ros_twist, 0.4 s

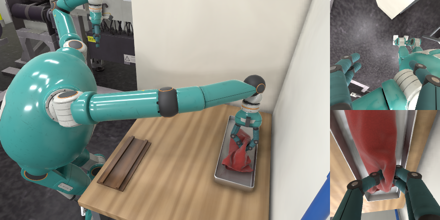R 664 -403 930, -8 -23 -97, 81 -58 7, 0, tips 0 -7 143, 12 8 145, -12 6 144. L 196 328 1101, -10 -1 -99, -1 -100 1, 106, tips 0 62 145, 12 -61 146, -12 -61 146. Base. Camera 208 -950 1583, 21 77 -60, 97 -26 1

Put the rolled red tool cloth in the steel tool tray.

right_twist: {linear: {x: 0.004, y: -0.006, z: 0.018}, angular: {x: 0.00, y: 0.00, z: 0.00}}
right_gripper: {position: 0.000}
right_thumb: {thumb_x: 0.000, thumb_y: -0.031, thumb_z: 0.014}
right_index: {index_x: 0.000, index_y: 0.027, index_z: 0.011}
right_middle: {middle_x: 0.000, middle_y: 0.029, middle_z: 0.012}
left_twist: {linear: {x: 0.000, y: 0.000, z: 0.000}, angular: {x: 0.00, y: 0.00, z: 0.00}}
left_gripper: {position: 0.107}
left_thumb: {thumb_x: 0.000, thumb_y: 0.000, thumb_z: 0.000}
left_index: {index_x: 0.000, index_y: 0.000, index_z: 0.000}
left_middle: {middle_x: 0.000, middle_y: 0.000, middle_z: 0.000}
cmd_vel: {linear: {x: 0.000, y: 0.000}, angular: {z: 0.000}}
